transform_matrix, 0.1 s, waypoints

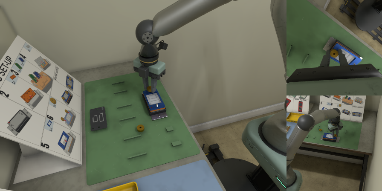R 457 -286 52, 0 -1 -100, -64 77 0, 25. Camera 596 238 498, -15 -73 -67, -97 26 -6
matrix: -0.769 -0.639 0.000 0.457 -0.639 0.769 -0.005 -0.286 0.003 -0.004 -1.000 0.052; gripper: 0.025

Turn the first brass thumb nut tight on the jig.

matrix: -0.915 -0.404 0.001 0.458 -0.404 0.915 -0.004 -0.286 0.000 -0.004 -1.000 0.053; gripper: 0.014
